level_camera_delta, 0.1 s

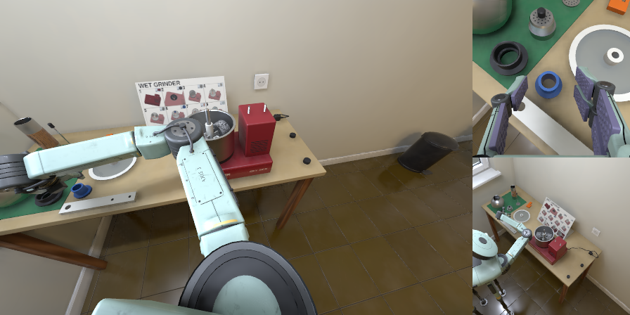R -595 456 316, -49 75 44, 65 -2 76, 62. Base. Head 8 47. Camera 1345, 0 73 68, 100 0 0

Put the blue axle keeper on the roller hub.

R494523498499505502500 B500500500 E501500
